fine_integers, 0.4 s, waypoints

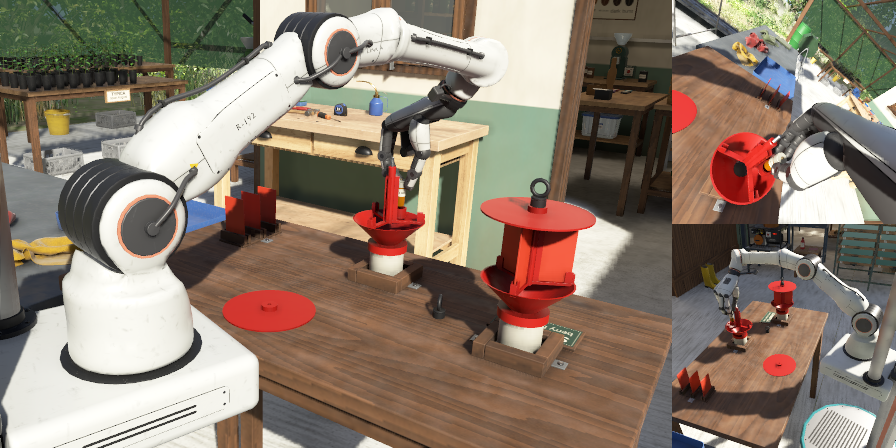R 733 211 1075, 0 5 -100, -15 99 5, 13, tips 22 48 177, 34 82 178, 8 83 178, -14 61 79, -31 59 72. Base. Camera -193 -709 1392, 60 74 -31, 78 -62 4
73308,21130,107506,-2348,31284,787,1303,2170,4787,17684,3401,8182,17794,847,8258,17815,-1429,6057,7942,-3115,5899,7238,0,0,0

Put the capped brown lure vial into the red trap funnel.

73430,21163,106521,-2345,31213,737,73,2386,5955,17354,3181,7518,17614,836,7756,17614,-1482,6040,7955,-3057,5893,7248,-19,-13,0
